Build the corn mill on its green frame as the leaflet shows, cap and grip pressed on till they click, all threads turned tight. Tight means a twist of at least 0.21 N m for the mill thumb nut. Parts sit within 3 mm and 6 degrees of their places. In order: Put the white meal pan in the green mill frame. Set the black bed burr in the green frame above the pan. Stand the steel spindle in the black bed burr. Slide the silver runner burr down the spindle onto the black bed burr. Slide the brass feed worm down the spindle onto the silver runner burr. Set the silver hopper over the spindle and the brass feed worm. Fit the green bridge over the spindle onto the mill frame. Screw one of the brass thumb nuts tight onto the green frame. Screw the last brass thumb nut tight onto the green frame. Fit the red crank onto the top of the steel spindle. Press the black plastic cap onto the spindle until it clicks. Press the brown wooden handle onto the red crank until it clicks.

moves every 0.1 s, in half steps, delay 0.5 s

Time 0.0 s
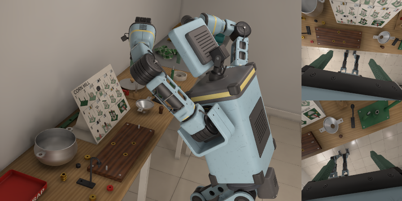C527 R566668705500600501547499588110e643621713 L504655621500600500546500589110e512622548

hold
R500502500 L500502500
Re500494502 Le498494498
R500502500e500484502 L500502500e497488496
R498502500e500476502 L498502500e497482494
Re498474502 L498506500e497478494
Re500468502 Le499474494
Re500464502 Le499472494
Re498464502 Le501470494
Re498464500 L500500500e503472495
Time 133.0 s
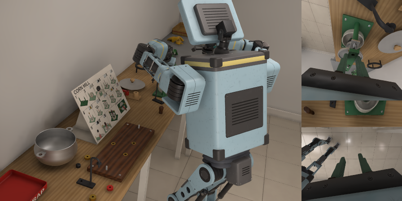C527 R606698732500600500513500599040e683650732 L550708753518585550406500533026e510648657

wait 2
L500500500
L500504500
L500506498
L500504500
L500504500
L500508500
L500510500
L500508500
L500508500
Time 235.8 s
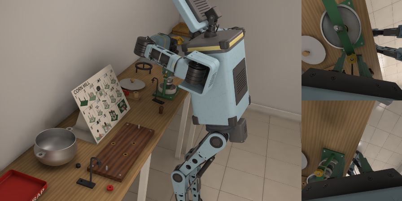C527 R595711805500600501598500520043e670655818 L549713749500600501560500420037e509647684

L498500500500552502500
L498500500500540500500
L498500500500536500500
L498500500502536500500
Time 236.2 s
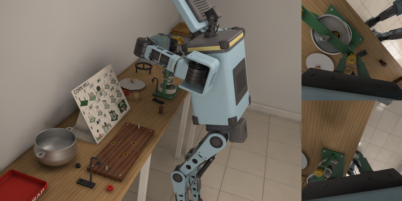C527 R595711805500600501598500520043e670655818 L549713749501600500510500401029e509648684

L498500500502540500500
L498500502502566502500
L498500502502594502500
L500500500500608500500
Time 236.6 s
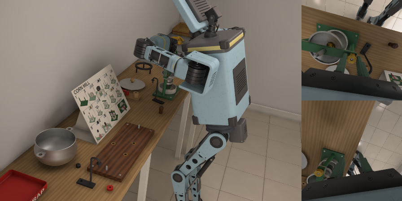C527 R595711805500600501598500520043e670655818 L549713749500600500464500407029e509649684

L500500500500610500500
L500500500502610500500
L500500500502610502500
L500500500502610502500
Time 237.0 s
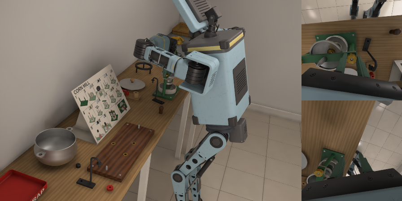C527 R595711805500600501598500520043e670655818 L549713749500600500433501426029e508650684

L500500500500610500500e500496500
L500500500500610500500
L500500500500610502500
L498500500502612502500
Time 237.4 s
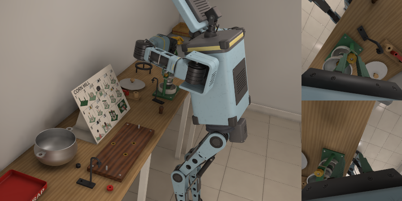C527 R595711805500600501598500520043e670655818 L549713749501600500400501497029e508651684

L498500500502606502500
L498500500502580502500
L498500500500552502500
L498500500500540500500
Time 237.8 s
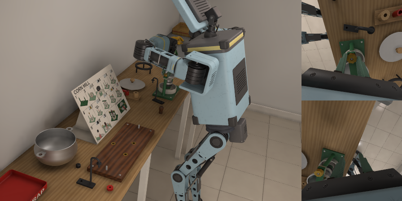C527 R595711805500600501598500520043e670655818 L549713749501600500430500571029e508651684

L498500502502536500500
L498500500502536500500
L498500500502540502500
L498500502502566502500
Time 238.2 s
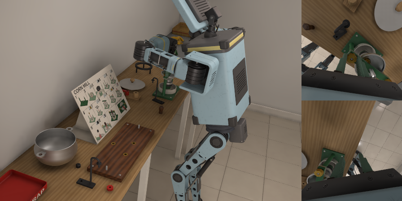C527 R595711805500600501598500520043e670655818 L549714749501600500495500600029e508652683

L498500502502594502500
L498500502502606500500
L500500502502610500500
L500500502502610500500
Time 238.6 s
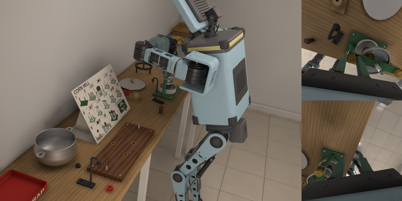C527 R595711805500600501598500520043e670655818 L549714749501600500524500597029e508653683

L500500502502610500500
L500500502502610500500
L500500502502604500500
L500500502502564500500
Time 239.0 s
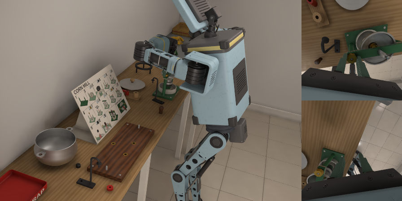C527 R595711805500600501598500520043e670655818 L549714749500600500576500565029e508653684

L500500502502524500500
hold
hold
L500500502500456500510e500492500
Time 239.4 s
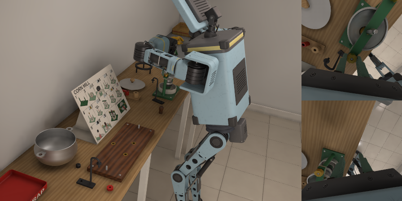C527 R595711805500600501598500520043e670655818 L549714748500600500599500488029e508654684

L500500502500412500509
L500500500500394500500
L500500500500394498500
L500500500500394498500
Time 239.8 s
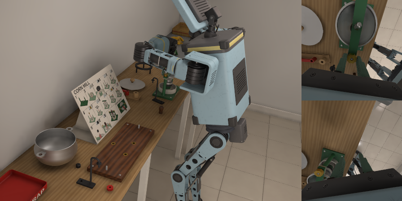C527 R595711805500600501598500520043e670655818 L549714749500600500592500460029e508654684

L500500500500396500500
L500502498500394500500
L500500500500394500500
L500500500500396498500
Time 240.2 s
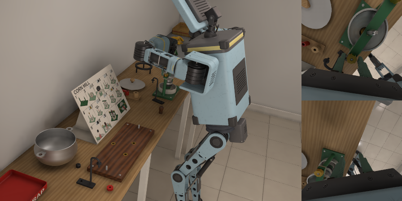C527 R595711805500600501598500520043e670655818 L549714749500600500600500510038e508653684

L500500500500394498500
L500500500500396498500
L500500500498396500500
L500500500498394500500e502490502
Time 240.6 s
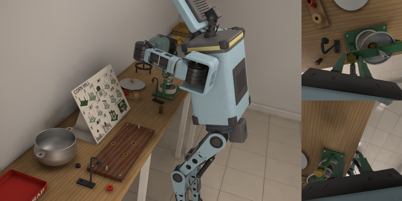C527 R595711805500600501598500520043e670655818 L549714749500600501571499571038e508653683

L500500500500394500500
L500500500500396500500
L500500500500396498500
L500500500500396498500
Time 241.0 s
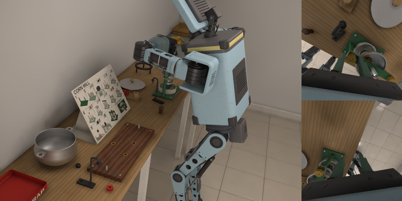C527 R595711805500600501598500520043e670655818 L549714749501600501490499599038e508653683

L500500500500396500500
L500500500500394500500
L500500500500394500500
L500500500498396500500
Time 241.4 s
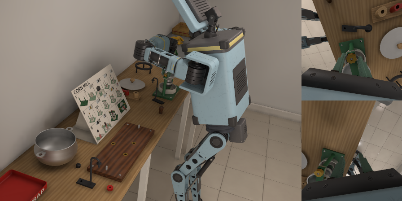C527 R595711805500600501598500520043e670655818 L549714749500600500422500563038e508652684

L500500500498396498500
L500500500500396498500e500490500
L500500500500402500500
L500500500500438500500
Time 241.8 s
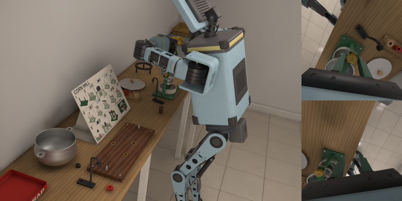C527 R595711805500600501598500520043e670655818 L549714749500600501401500489038e508651684

L500500500500476500500
hold
hold
hold
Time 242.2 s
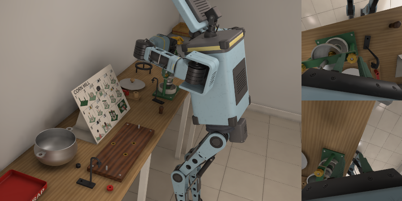C527 R595711805500600501598500520043e670655818 L549714749501600501437501423038e508650684

L500500500500542500485
L500500500500580500500
L500500500500594500500
L500500500500596500500
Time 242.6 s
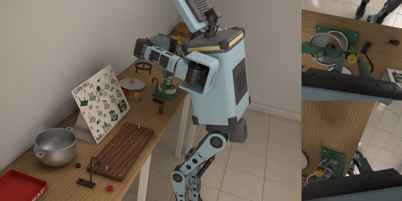C527 R595711805500600501598500520043e670655818 L549714749500600501461501408038e508649684

L500500500502596500500
L500500500502592502492
L500500500500570502500
L500500500500546500500
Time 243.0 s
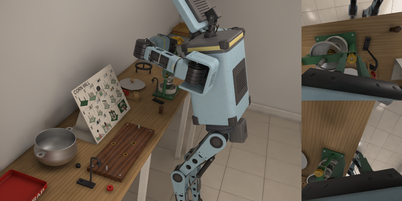C527 R595711805500600501598500520043e670655818 L549714749501600500429501429029e508650684

L500500500500534500500
L500500500500532500500
L500500500500532500500
L500500500500536500500
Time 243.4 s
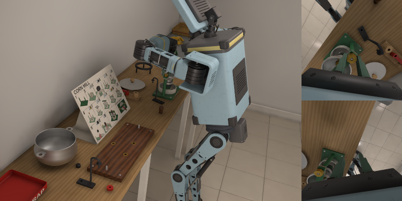C527 R595711805500600501598500520043e670655818 L549714749500600501401501483029e508651684

L500500500500558500500
L500500500502578500500
L498500500502576502500
L498500500500566502500
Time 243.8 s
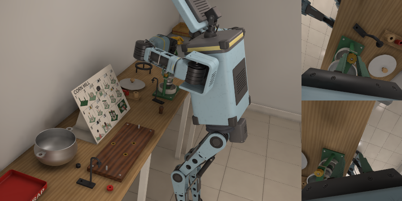C527 R595711805500600501598500520043e670655818 L549714749501600500401500516029e508652684

L498500500500558502500
L498500500500556500500
L498498500502556500500
L498498500502556500500e500492498
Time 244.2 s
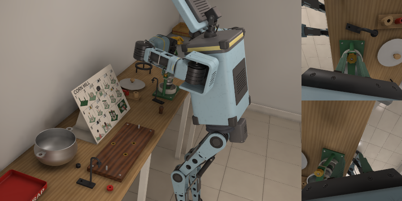C527 R595711805500600501598500520043e670655818 L549714749501600501419500558029e508652684

L498498500500554502500
L498498500500554502500
L498498500502556502500
L498498500502556500500
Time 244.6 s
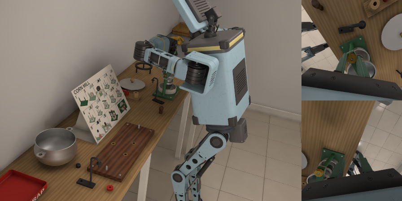C527 R595711805500600501598500520043e670655818 L549714749501600500451500587029e508653684

L498498500502556500500
L498498500500556500500
L498498502500556502500
L498498502502556502500
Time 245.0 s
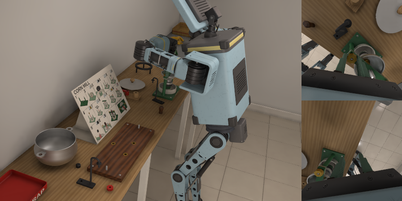C527 R595711805500600501598500520043e670655818 L549714749500600500491500600029e508652684

L498498502502554500500
L500500500500498500500
hold
hold
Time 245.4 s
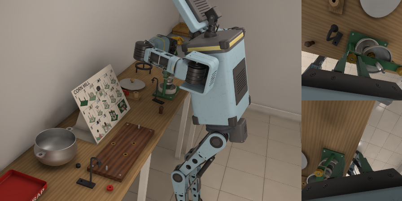C527 R595711805500600501598500520043e670655818 L549714749501600500532500595029e508653684

hold
hold
L502500500500518500500
L502500500500536500500
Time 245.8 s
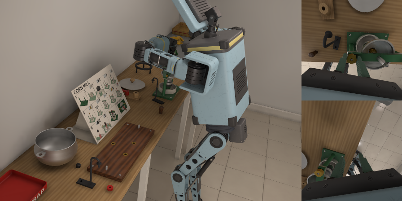C527 R594711805500600501598500520043e670655818 L549714749500600501547499588029e508653683

L502500500500528500500
hold
hold
hold
hold
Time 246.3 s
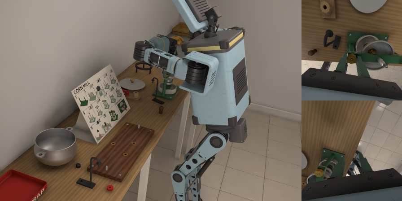C527 R594711805500600501598500520043e670655818 L549714749500600501550499587029e508653683

L500500500500514500500
L500500500500526500500
L500500500500520500500
hold
hold
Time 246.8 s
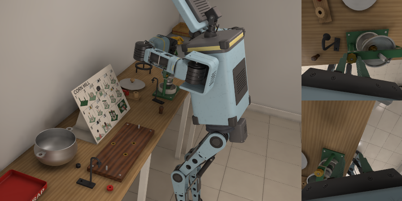C527 R595711805500600501598500520043e670655818 L549714749500600500560500580029e508653684

hold
hold
L500500500500514500500
L500500500500526500504
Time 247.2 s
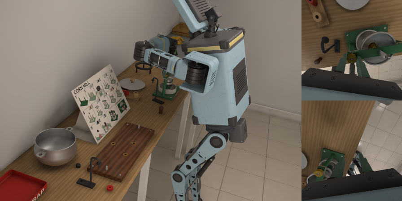C527 R595711805500600501598500520043e670655818 L549714749500600500569500572029e508653684

L500500500500520500500
L500500500500510500500
hold
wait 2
L500500500500502500514
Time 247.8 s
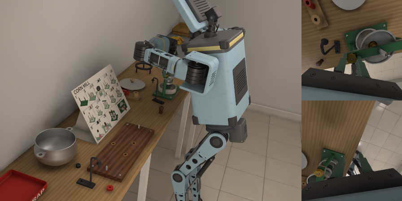C527 R595711805500600501598500520043e670655818 L549714749500600500573500568029e508653684

hold
hold
hold
R491498493500492500500 L500494500
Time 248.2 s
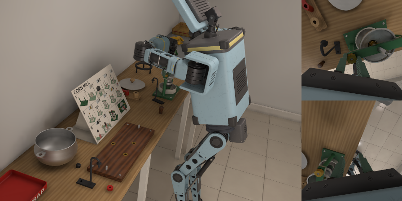C527 R595711805500600501598500520043e670655818 L549714749500600500577500563029e508653684

R473492482500478500500 L500480500
R450488470500462500500 L500462498
R434484459500446500500 L497448494
R429484453500434500500 L491436481500496500500
